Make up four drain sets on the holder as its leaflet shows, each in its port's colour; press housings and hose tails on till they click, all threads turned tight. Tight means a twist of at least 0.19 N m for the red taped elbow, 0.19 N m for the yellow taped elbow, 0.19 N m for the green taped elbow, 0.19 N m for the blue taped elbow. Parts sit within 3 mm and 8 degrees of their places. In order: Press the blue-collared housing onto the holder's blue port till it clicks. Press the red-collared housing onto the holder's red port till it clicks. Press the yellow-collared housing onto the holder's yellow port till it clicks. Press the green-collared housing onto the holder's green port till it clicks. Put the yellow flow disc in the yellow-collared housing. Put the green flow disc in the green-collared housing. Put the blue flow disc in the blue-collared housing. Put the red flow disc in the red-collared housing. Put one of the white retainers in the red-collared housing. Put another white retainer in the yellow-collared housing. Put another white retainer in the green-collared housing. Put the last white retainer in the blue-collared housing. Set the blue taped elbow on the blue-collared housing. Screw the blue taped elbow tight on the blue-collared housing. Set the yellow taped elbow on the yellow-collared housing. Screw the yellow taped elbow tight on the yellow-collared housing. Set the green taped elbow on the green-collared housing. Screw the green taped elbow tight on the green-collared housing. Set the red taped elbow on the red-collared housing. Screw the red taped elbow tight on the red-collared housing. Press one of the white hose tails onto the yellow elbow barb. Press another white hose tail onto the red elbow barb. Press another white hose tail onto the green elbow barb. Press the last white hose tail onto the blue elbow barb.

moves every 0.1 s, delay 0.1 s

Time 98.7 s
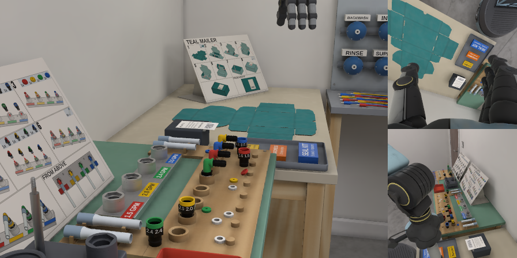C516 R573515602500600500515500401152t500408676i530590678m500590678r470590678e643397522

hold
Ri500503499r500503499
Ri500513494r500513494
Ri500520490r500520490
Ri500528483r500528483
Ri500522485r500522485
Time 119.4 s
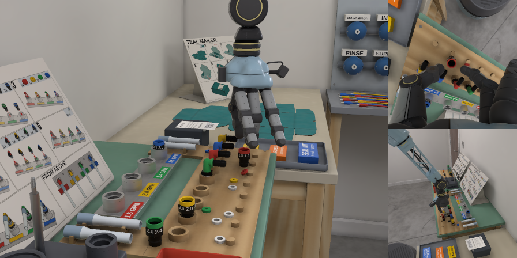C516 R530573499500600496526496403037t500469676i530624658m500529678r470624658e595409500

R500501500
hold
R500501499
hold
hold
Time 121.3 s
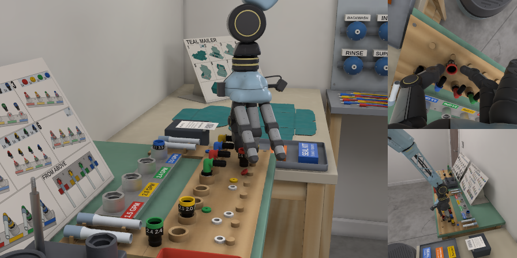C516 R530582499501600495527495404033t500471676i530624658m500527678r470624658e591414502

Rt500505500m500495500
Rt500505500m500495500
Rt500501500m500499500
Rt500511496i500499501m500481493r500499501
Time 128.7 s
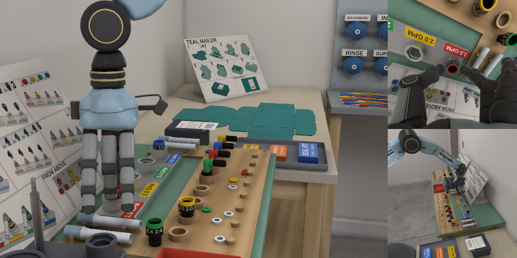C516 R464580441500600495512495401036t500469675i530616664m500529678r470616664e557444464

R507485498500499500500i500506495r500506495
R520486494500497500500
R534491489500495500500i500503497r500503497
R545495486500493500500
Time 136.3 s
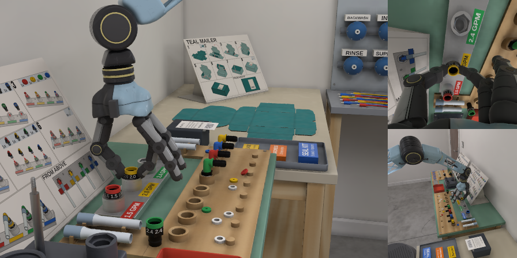C516 R469582464507600499599493490019t500480674i530598676m500522677r470598676e559453490

R502511500
R502506500
R502500500
R502497500
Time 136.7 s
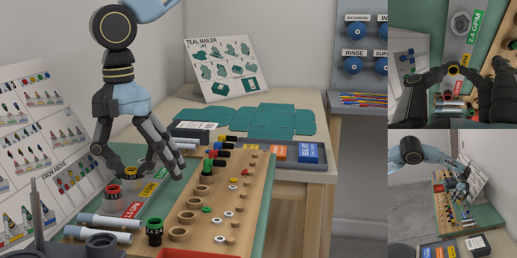C516 R469581464508600499599492490019t500479674i530598676m500522677r470598676e559452490

R502496500
R501496500
R501496500
hold
hold
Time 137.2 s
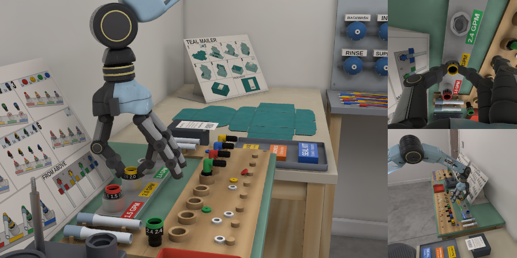C516 R469581464507600499599493491019t500478675i530598676m500521678r470598676e560451490

Rt500516494m500474489
Rt500501500m500499500
Rt500499500m500501500
hold
Rt500500499m500500499
Rm500500499
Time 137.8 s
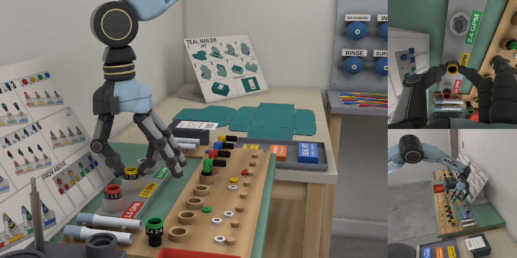C516 R469580464507600499599493491024t500475676i530598676m500523678r470598676e560450490

Rt500496499i500502499m500505499r500502499
Rt500494500i500514492m500507500r500514492
Rt500493500i500515491m500506500r500515491
Rt500496501i500513491m500503501r500513491
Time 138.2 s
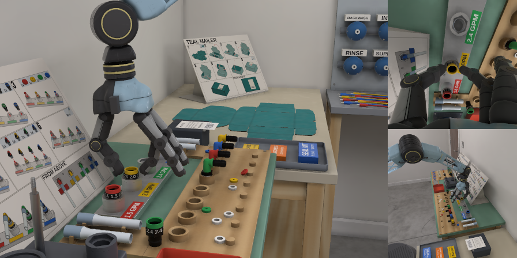C516 R469580464507600499599493490033t500471675i530606671m500528678r470606671e560450490

R500497500i500513489r500506495
R500490499i500513489r500514489
R502483494i500514489m500499500r500515488
R505481485
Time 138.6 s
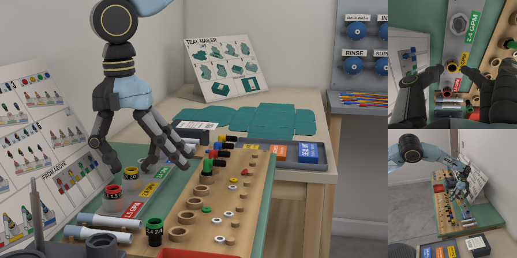C516 R469576463507600499599493490038t500468676i530618663m500530678r470618663e561448490

R509484472500499501500i500508493r500505496
R513491459i500504496r500502498
R515496451
R516499448501499500500
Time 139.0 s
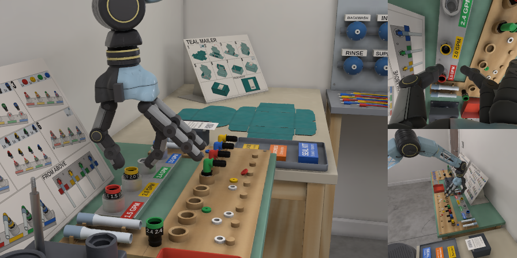C516 R473572451506600499599494491037t500468676i530624657m500529678r470624658e562443486

R516500448
R516500448500499501500
R516501449500499501500
R515500452
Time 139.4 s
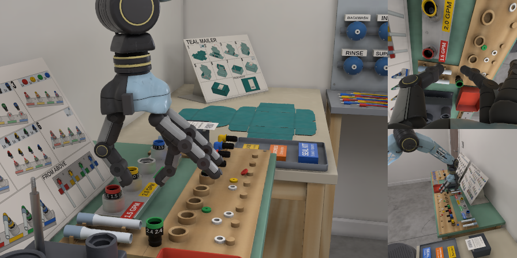C516 R480572430505600500600495492037t500468676i530625657m500529678r470624657e562438475

R513501458500499500500
R510503467
R507504477
R505504486
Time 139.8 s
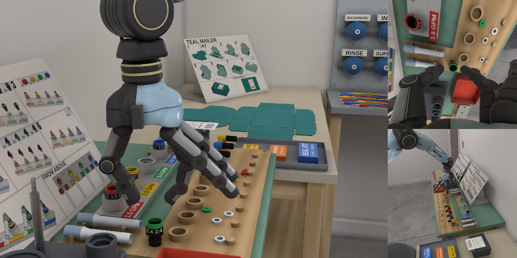C516 R485573414505600501600495493037t500468676i530625656m500529678r470625657e561436465

R502503494
R501502498
hold
hold
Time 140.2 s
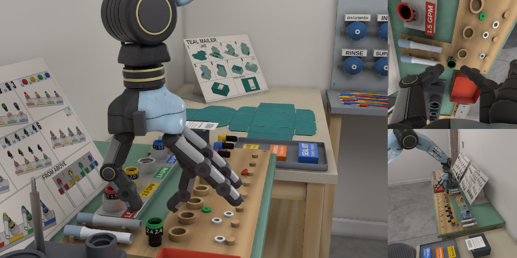C516 R486574411505600500600495493037t500468676i530625656m500529678r470625657e560437463

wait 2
R500506500499499501500
R500512500
R500517500
R499515499
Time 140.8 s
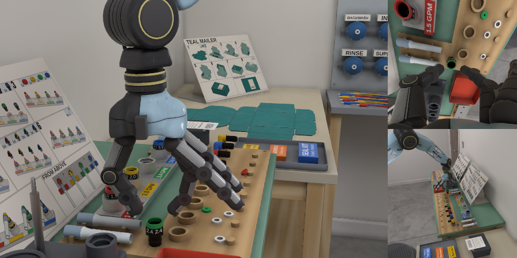C516 R486576411504600500600496494037t500468676i530625656m500529678r470625657e560438464

R500512500
R501507501
hold
R500501500
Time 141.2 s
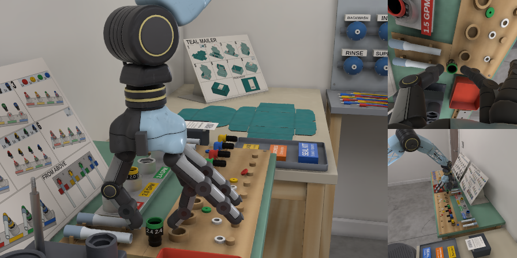C516 R486581411504600500600496494037t500468676i530625656m500529678r470625657e558441463

hold
hold
Rt500502500m500497500
R500499500t500505500m500494500
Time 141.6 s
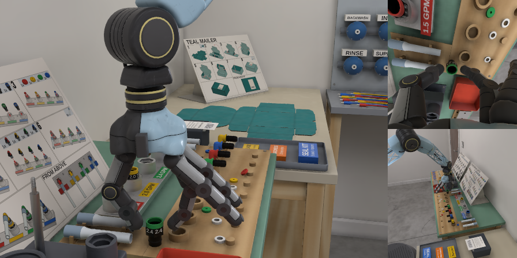C516 R486582411504600500600496494037t500468676i530625656m500529678r470625657e558441463

hold
Rt500505500m500494500
Rt500505500m500494500
Rt500505500m500494500
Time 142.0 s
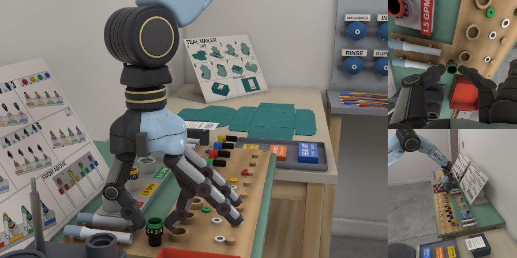C516 R486582411504600500600496494027t500473676i530625656m500523678r470625657e558441463

Rt500505499i500499501m500491497
Rt500516494i500495505m500473488r500495504
Rt500528487i500493506m500458476r500493506
Rt500532484i500493506m500455472r500493506
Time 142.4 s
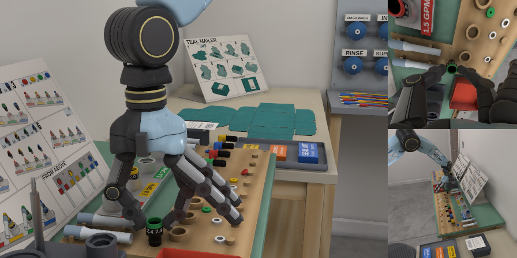C516 R486582411504600500600496494021t500475676i530624657m500520678r470624658e558441463

R500499500t500532484i500492506m500454472r500492506
R500492500t500531485i500492506r500492506
R500484501i500492506r500492506
R500476505i500492505r500492505
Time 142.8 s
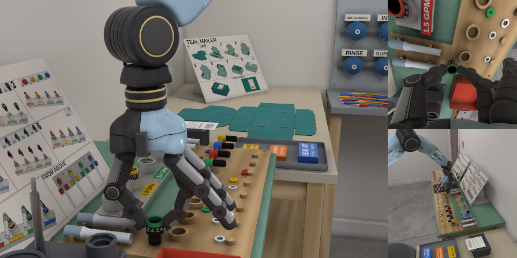C516 R486581411504600500600496494019t500477675i530614665m500519678r470614666e559440463

R499473513500501500500i500492505r500492505
R496478529500503500500i500492505r500493504
R494488545500504499500i500492504r500492504
R493496554500505499500
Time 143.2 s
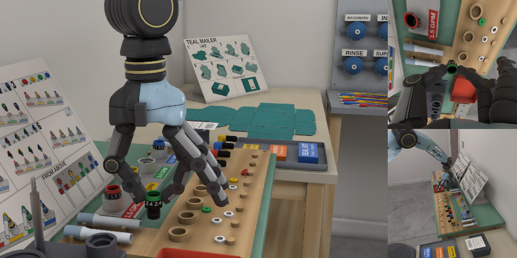C516 R485571416503600500600497493019t500477675i530605672m500519678r470605672e562434467

R492499556500505499500i500496502r500495503
R493499555500505500500i500496502r500495502
R493500555500505500500
R492500556500505500500
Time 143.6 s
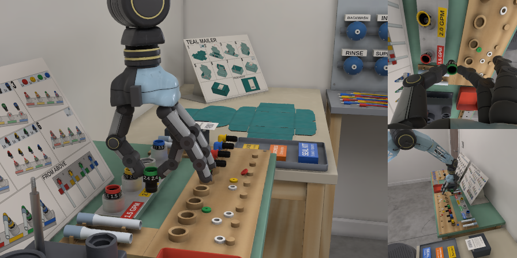C516 R482570439504600499599496486019t500477675i530598675m500519677r470598675e565434479

R492500555500505500500
R493500555500505500500
R493500555500505500500
R493501553501505500500
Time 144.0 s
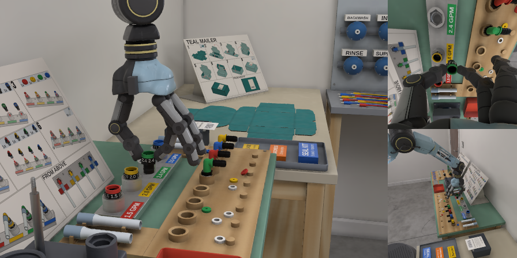C516 R478570461504600499598496479019t500477675i530596676m500519677r470595676e567435490

R493502549501505500500
R495502539
R496503532500503501500
R498504519
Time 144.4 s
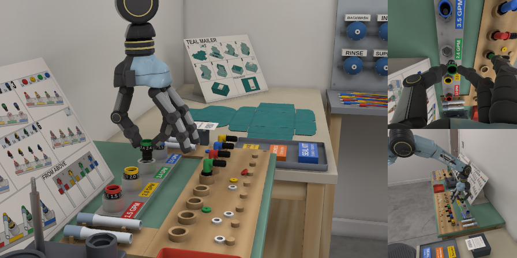C516 R476571481504600499596495473019t500477675i530596676m500519677r470595676e569439498

R499504511
hold
R500501501
hold
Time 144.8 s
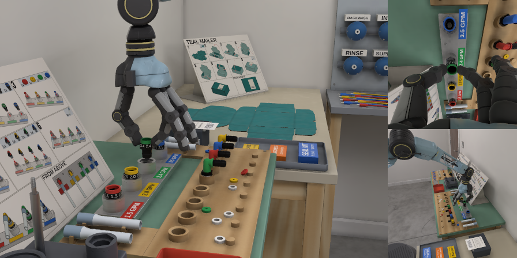C516 R475572487504600498596496471019t500477675i530596676m500519677r470595676e569440501

hold
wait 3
R499502500500503499500
R499504500500505499500
R499507500499507499500
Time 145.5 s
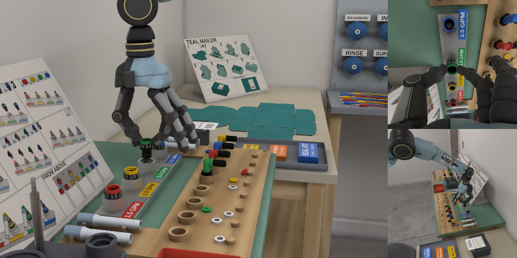C516 R475573487504600499595495469019t500477675i530596676m500519677r470595676e569441501

R499508500499507500500
R500510500
R500513500
R500514500
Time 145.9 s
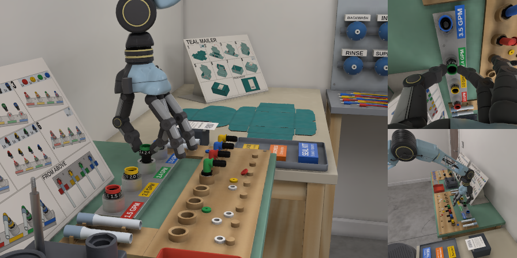C516 R475576486505600497592495462019t500477675i530596676m500519677r470595676e568443500

R500514500
R500513500
R500513500
R500517500
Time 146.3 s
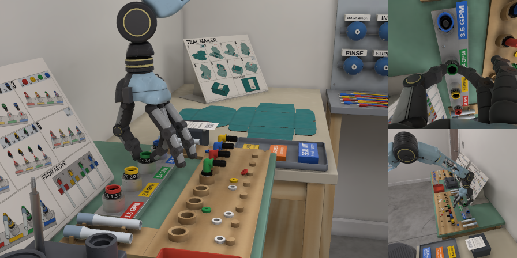C516 R474581487504600497592495462019t500477674i530596676m500520677r470595676e566446500

R500520500
R501520500
R501519500
R501515500
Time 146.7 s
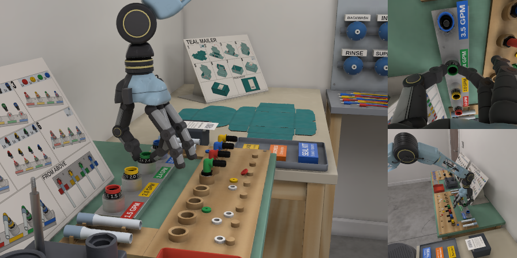C516 R474581487504600497592495462019t500478674i530596676m500520676r470595676e566447500

R501510500
R501505500
R501500500
R501498499
